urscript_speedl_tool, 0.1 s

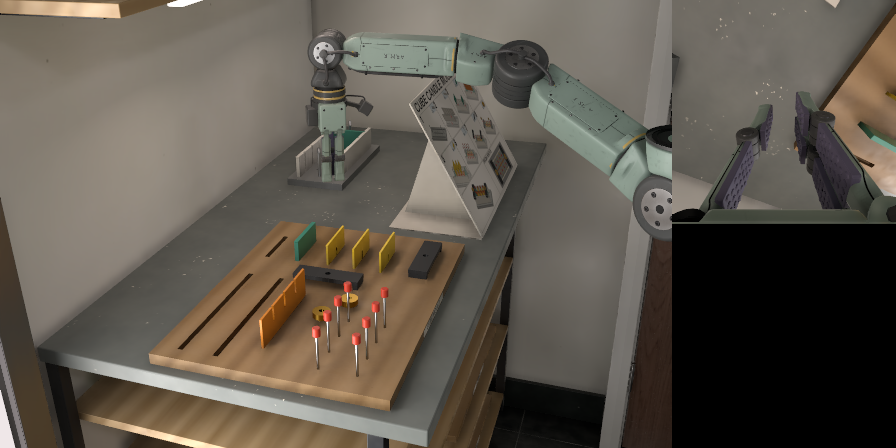R -27 577 1512, 0 100 0, 16 0 -99, 22. Base. Camera 690, -1 42 91, 100 3 0

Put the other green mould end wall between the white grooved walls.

speedl(in_tool([-0.124, 0.193, 0.019, -0.01, 0.00, -1.35]), a=5)
rq_move(208)
set_base([0.000, 0.000, 0.00])
